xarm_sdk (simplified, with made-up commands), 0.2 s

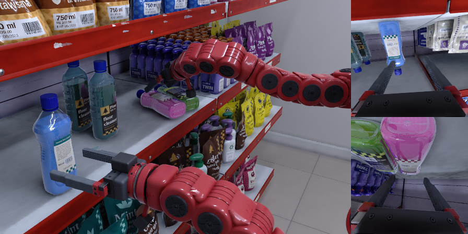R 872 -134 87, 75 -31 -58, 39 92 0, 80. L 695 424 122, 99 11 -1, -11 99 0, 80. Camera 236 811 467, 47 -79 -40, -86 -52 0
right.set_servo_cartesian([871.6, -133.5, 87.4, 179.9, 54.4, 157.2])
right.set_gripper_position(850)
left.set_servo_cartesian([694.9, 423.9, 122.3, -173.4, 89.2, -167.1])
left.set_gripper_position(849)

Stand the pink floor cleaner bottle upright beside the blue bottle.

right.set_servo_cartesian([880.4, -130.8, 85.5, 180.2, 56.9, 156.5])
left.set_servo_cartesian([694.6, 424.2, 122.6, -174.8, 89.2, -168.5])
left.set_gripper_position(850)
